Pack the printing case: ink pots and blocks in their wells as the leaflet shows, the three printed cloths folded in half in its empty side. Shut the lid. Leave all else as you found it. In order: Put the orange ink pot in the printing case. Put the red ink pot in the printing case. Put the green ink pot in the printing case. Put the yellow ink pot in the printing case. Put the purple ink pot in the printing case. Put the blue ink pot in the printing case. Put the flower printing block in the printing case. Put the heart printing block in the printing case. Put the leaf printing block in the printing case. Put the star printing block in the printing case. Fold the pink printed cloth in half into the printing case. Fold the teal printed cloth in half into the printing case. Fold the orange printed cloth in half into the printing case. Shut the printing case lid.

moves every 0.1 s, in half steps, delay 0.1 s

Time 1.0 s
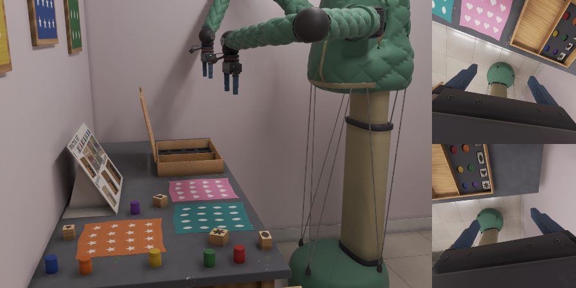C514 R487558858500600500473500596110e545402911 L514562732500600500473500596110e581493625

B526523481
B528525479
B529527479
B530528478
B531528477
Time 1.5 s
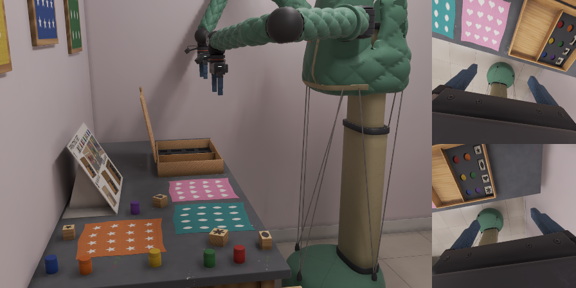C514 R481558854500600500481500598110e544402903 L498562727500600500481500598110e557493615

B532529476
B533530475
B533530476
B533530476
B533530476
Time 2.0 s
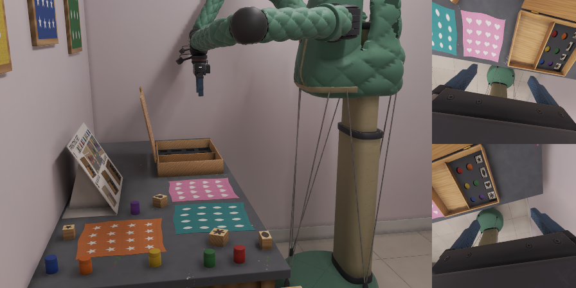C514 R474558850500600500490500599110e541402894 L479562722500600500490500599110e528493606

B532529477
B532528477
B530527477
B528526479
B528525480
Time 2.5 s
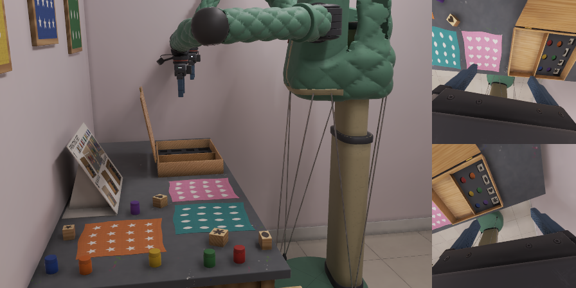C514 R467558847500600500499500600110e537402885 L461563719500600500499500600110e498493599

B526524481
B523522482
B522520483
B520518486
B517515488
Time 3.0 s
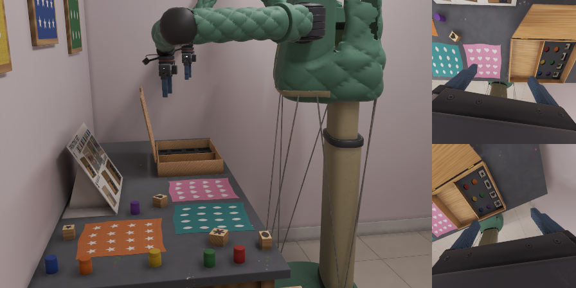C514 R461558845500600500506500600110e534402878 L446562718500600500506500600110e475493596

B513512490
B511510492
B509508493
B505506495
B502503498
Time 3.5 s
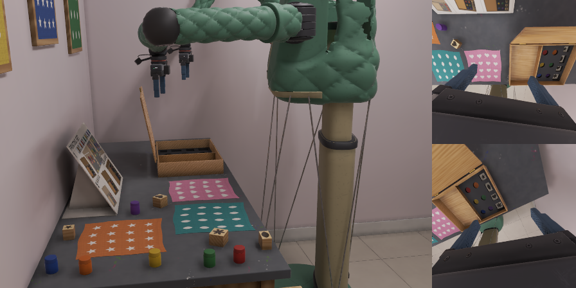C514 R458558845500600500509500600110e532402874 L439562718500600500509500600110e462493594

hold
hold
hold
hold
R500498498
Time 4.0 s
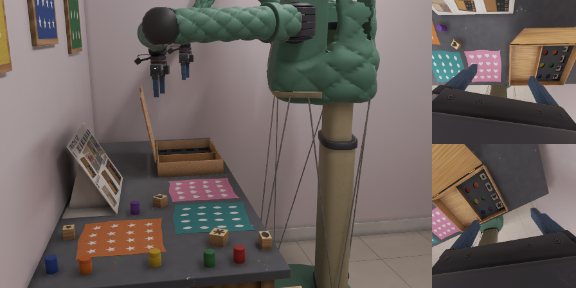C514 R458558845500600500509500600110e532402873 L439562718500600500509500600110e461493594

hold
hold
hold
hold
R510494499e494518513 L505498482500498500500
R516492502e506522525 L505500464500496502500
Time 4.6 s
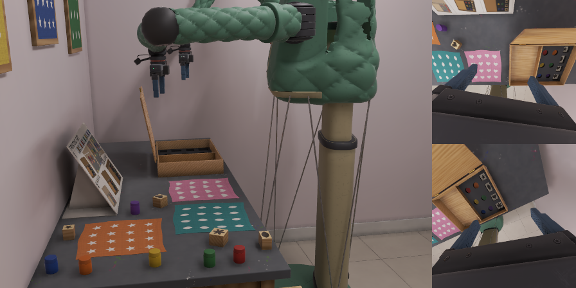C514 R458558845500600500509500600110e532402874 L439562718500600500509500600110e461493594

R523488507e521528539 L506502444500492502500
R529484508e533534549 L506502428500490502500
R535480511e545538555 L509504410499488504500
R540480514e551538554 L509504396499486506500
R544478516e555538552 L508506388499486504500
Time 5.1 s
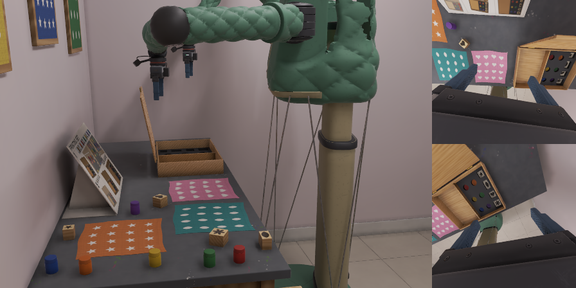C514 R464555847500600500509500600110e544407885 L440563702498600499501501600110e471493580

R542478516e545524535 L508506390499486504500
R540480516 L508506392499486504500
R540480516 L504508391499486504500
R540478516 L502508389499484506500
R542478516 L504508391499486506500
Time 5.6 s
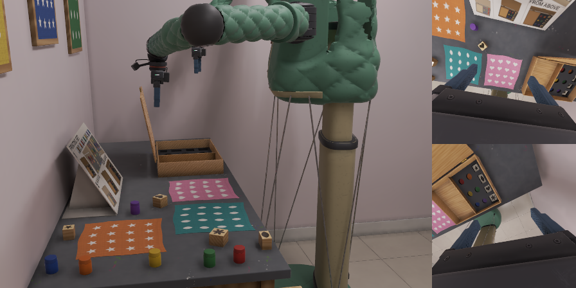C514 R476550852500600499509501600110e562411894 L441566672494600499488500599110e495493557

R544480518 L502508391497486504500e578498453
R544480518 L500508391497484504500e577494457
R544480518 L495508392499484506500e578500461
R542480518 L493512392499486506500e576500465
R542478518 L493512392499486504500
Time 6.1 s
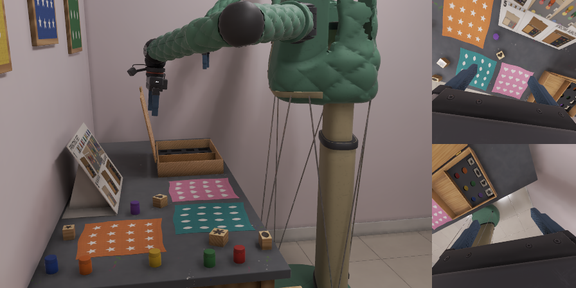C514 R487545857500600500509501600110e577409895 L441569641489599497473500596110e521493542

R542478518e537488493 L489512391497484504497
R542480518e536486491 L489514393497486504500
R542480518e538488491 L485514393497488504493
R544480518e540490490 L485514395497488504500
R544480520e540490488 L483514394497486504496
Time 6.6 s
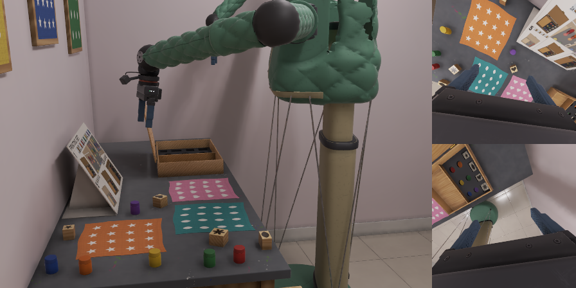C514 R498540862500600500509500600110e592405892 L438573612487599494461500592103e540493535

R542480520e538490487 L482514398497488504500
R542480520e538490487 L478516398497488504497
R544480520e540490486 L477518396497486504500
R544482520e542494486 L476516400497488506496
R544482520e553510498 L474516401495488505500
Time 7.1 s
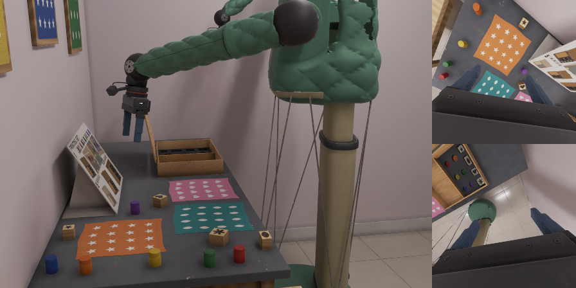C514 R509534867500600500509500600110e607401887 L432578582485598491450500586096e550493533

R544480520e562524505 L470518399495488503497
R543480522e555516498 L470516403497488504500
R543482522e546504487 L470518403497488504496
R542480520e550512491 L468518402497488504500
R542480518e559528498 L469520405497488504500
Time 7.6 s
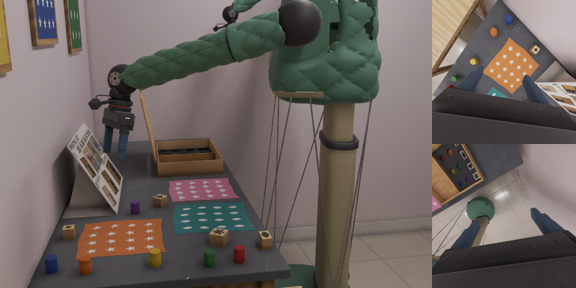C514 R520529872500600500509500600110e625404884 L423584554483598487440500580085e550493533

R538482518e551522495 L472516411495488503500
R534486517e541522498 L477512424495490503496
R530488514e538526503 L479510438497492504500
R524490514e530524504 L485506451497494504500
R519492511e516512500 L489502464498496502500
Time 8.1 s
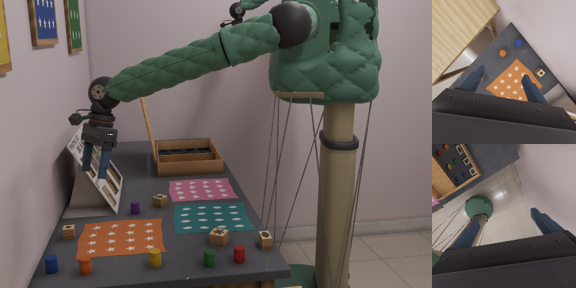C514 R529525876500600500509500600110e641410882 L416590530482597483433500574081e545494534

R513494508 L494502475
R507496505 L496500487500498502500
hold
hold
hold
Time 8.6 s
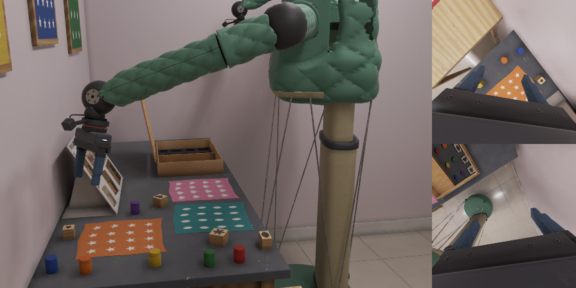C514 R532524877500600500509500600110e645412881 L413591524481597482431500572081e543495535

hold
hold
R506500503 L504494503
R506498503 L504492503
L504492503
R503498505
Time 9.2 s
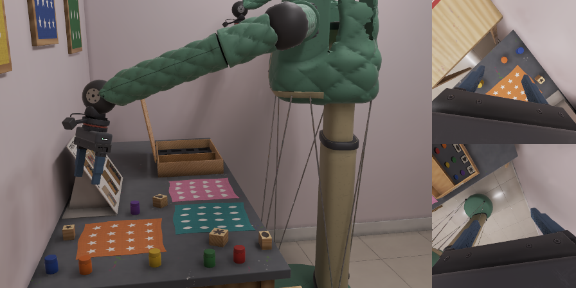C514 R532524877500600500509500600110e645411881 L414591524481597482431500572081e543495535

hold
R504500503
hold
R504506503e493508505 L502502502e492508503
R504518503e493520505 L502514502e492520503
R502530502e491534505 L502526502e492534503
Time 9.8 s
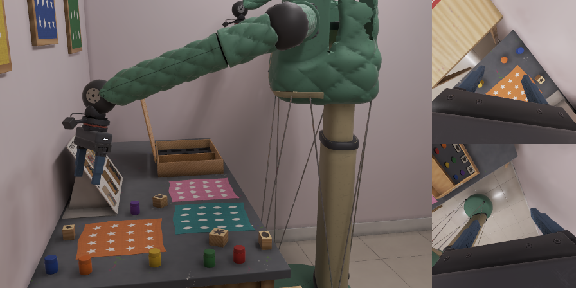C514 R532524877500600500509500600110e645412881 L414591524481597482431500572081e543495535

R502540502e491542507 L502538502e492544503
R504550503e488544510 L504548503e490546503
R504548503e489542508 L504544503e490542503
R504542503e491540507 L502536502e492540503
R504536503e493540505 L502532502e492540503
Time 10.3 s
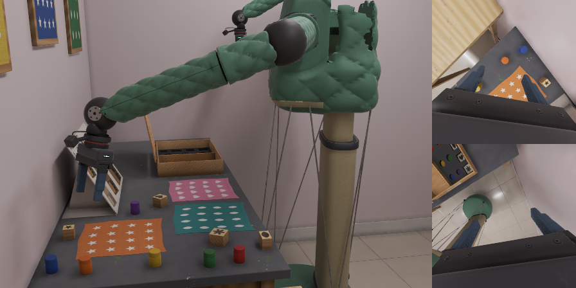C514 R532536877500600500509500600110e644422881 L414603524481597482431500572081e543505535

R504536503e493540505 L504534501e492540503
R504536503e493540503 L504532501e494540501
R502540502e491540505 L504536503e492542503
R502540502e491542505 L502536502e492544503
R502540502e493544505 L502538502e492546503
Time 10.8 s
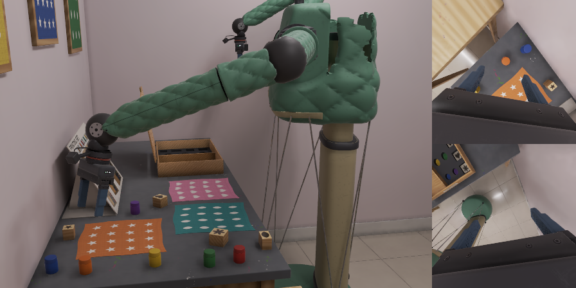C514 R532547877500600500509500600110e644433881 L414614524481597482431499572081e543516535

R504540503e493542505 L502536502e492544503
R504540503e493540505 L502536502e492542503
R504538503e493542505 L502534500e492542503
R504532503e495540503 L502528500e494540501
R502522502e498534500 L504518503e496534501
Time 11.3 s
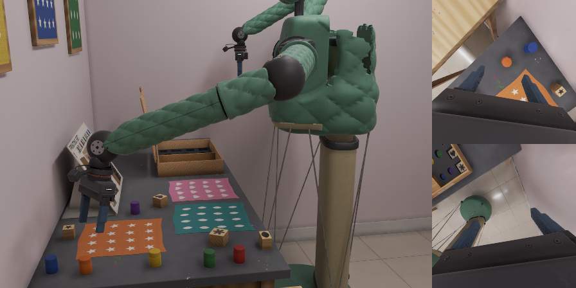C514 R532558877500600500509500600110e644445881 L414625524481597482431500572081e543528535

R502508502 Le496518501
L502498502
hold
hold
hold
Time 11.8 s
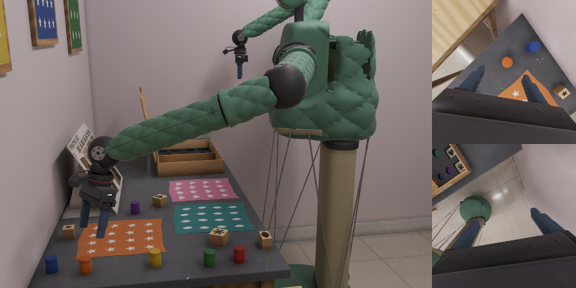C514 R532561877500600500509500600110e645449881 L414628524481597482431499572081e543532535

L498508500500500500496
L492522499500500500490
L486536498
L484546498498500500485
L484552496
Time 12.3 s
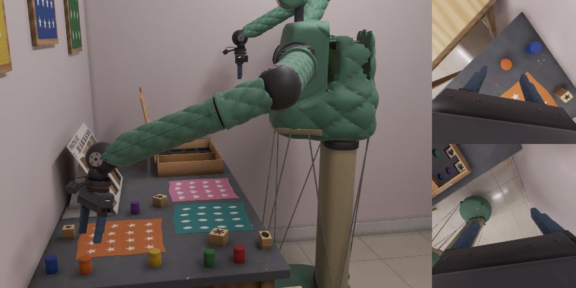C514 R532561878500600500509500600110e645449881 L412633524481597482431500572071e539533536

L486552496
L490546497
L494542499500500500496
L498532500
L500526500
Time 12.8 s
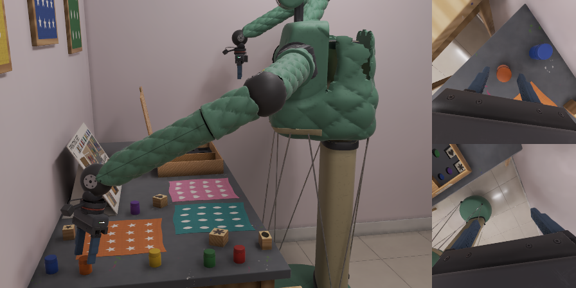C514 R532561877500600500509500600110e645449881 L408648523482597482431500572060e531538539

L500518500
L500512500
L502504500
hold
hold
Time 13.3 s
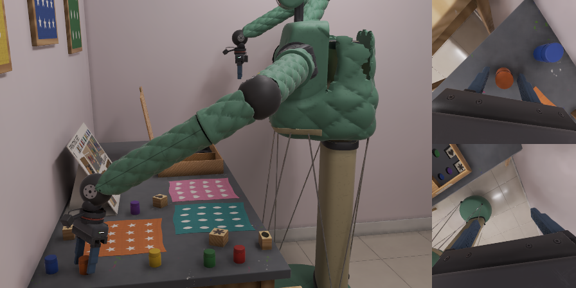C514 R532561877500600500509500600110e645449881 L407653522482597482431500572060e528539540

L500496502500500500464
hold
L502496502
hold
hold
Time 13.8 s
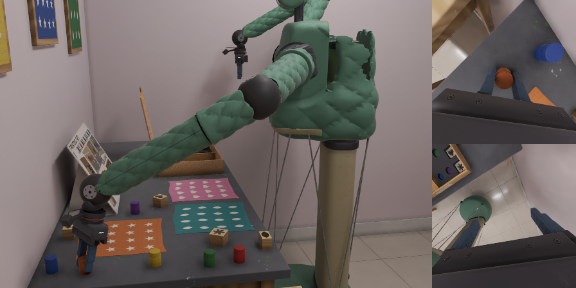C514 R532561878500600500509500600110e645449881 L407653522482597482431500572033e528540540

hold
hold
L502494502500500500490
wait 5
L504480503
L505464505
L507446509
L510432514
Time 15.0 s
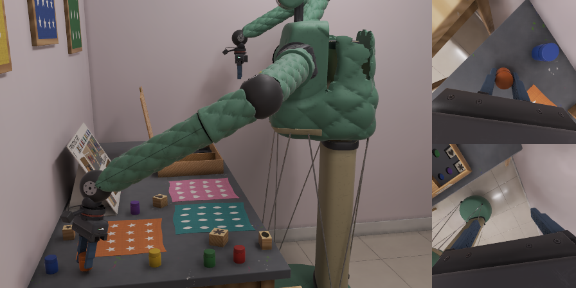C514 R532561877500600500509500600110e645449881 L407650523482597482431500572032e530538539

L514418528
L519414547
L524430570500504500500
L528454587500506500500
L528476597500506500500
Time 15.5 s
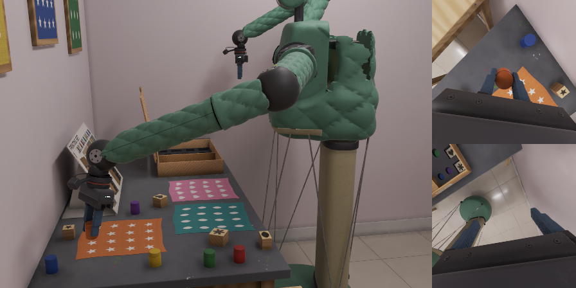C514 R533561878500600500509500600110e645449881 L412630533481597482432500573032e540533535

L530490601500506500500
L532496602500506500500
L531496604500506500500e494496499
L531494604502506500500e488496502
L529492603502506500500
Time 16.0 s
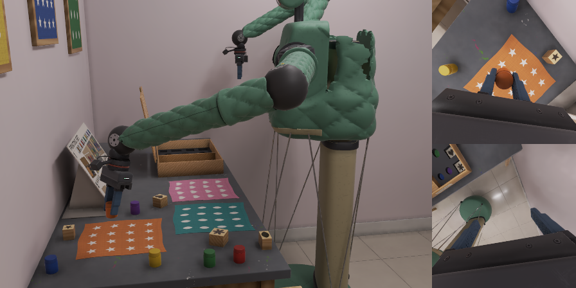C514 R532561877500600500509500600110e645449881 L420628560480596482436501577032e544532534

L531496604500506498500
L531496604500506498500
L531494606500506500500
L530494601500506500500
L532496602502506500500
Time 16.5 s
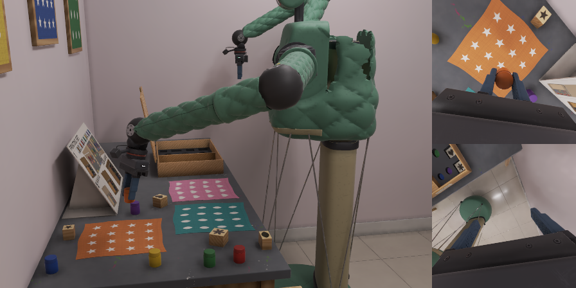C514 R532561878500600500509500600110e645449881 L427627589479596484440501580032e541533535

L530496601502508500500e460502512
L531494604500506500500
L530494601500506500500
L530498601500506500500
L530494599500506500500
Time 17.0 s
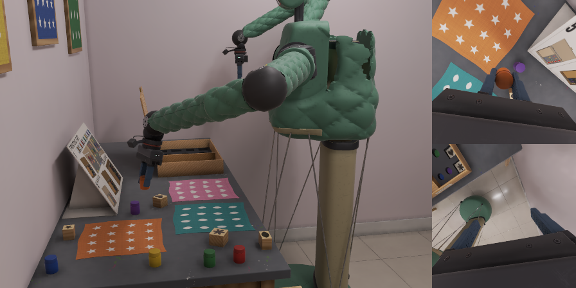C514 R532561878500600500509500600110e645449881 L436626617478596485445500584032e530534538

L530494599500506500500e435506527
L530496601500506500500e429506532
L528494601500506500500e426514538
L529496603502506498500e423516543
L526498601502506498500e420516549
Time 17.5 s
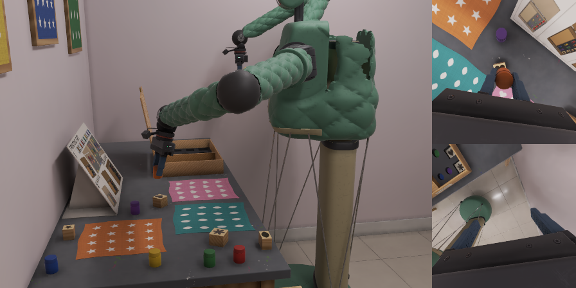C514 R532561878500600500509500600110e645449881 L443626645477596486450500587032e513537546

L523496604500508500500e413514556
L522498602500508500500e412516564
L521498606500506500500
L517496604500506500500
L515496603502508500500
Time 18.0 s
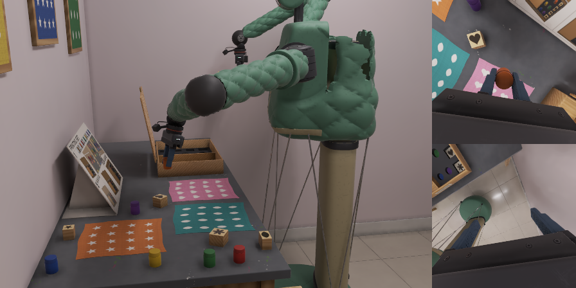C514 R532562878500600500509500600110e645449880 L449626674477596488456501590032e490542562

L513498603502508500500e421520586
L511498605500506500500e417516595
L509498604500508500500e423514596
L507500604502508500500
L503500602502508500500
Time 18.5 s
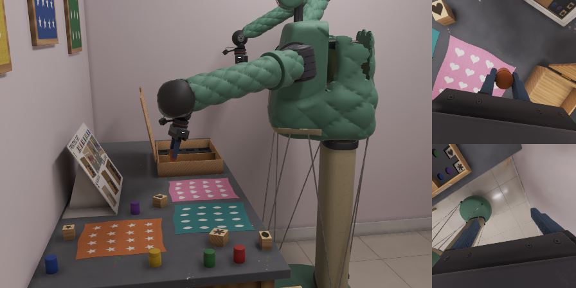C514 R532562878500600500509500600110e645449880 L452626703476597489462501593032e468546586

L501500603502508500500
L498500601500508502500
L495500604500508500500
L491500604502508500500
L489502602502508500500
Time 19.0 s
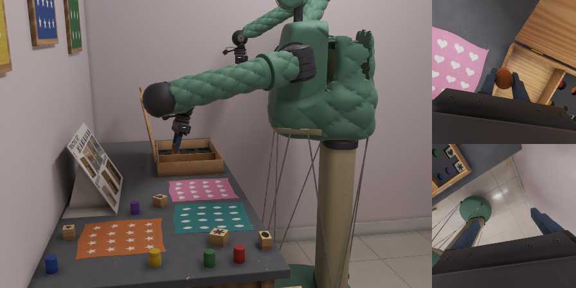C514 R532562878500600500509500600110e646449880 L451626733475597491469501595032e453551614

L489502602500508500500
L487500603500508502500
L485500603502508502500
L487502603502510500500
L487502603502510500500
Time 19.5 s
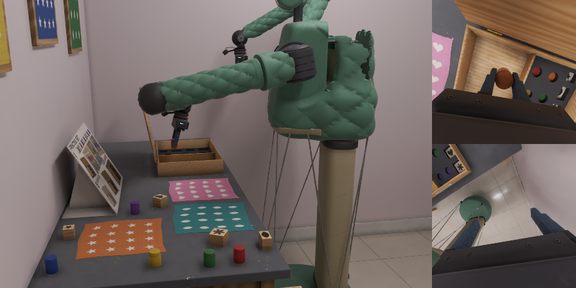C514 R532562878500600500509500600110e646449880 L447628761475596493476501597032e445554642

L485502601502508500500
L481510600502508500500
L477520592502506502500
L474530581502504502500
L474534565
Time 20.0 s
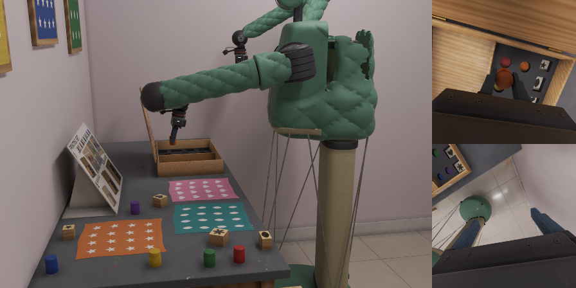C514 R532562878500600500509500600110e646448880 L442631790475597495483501599032e444557668

L477532547
L479528535
L484522524
L490514515
L495506507
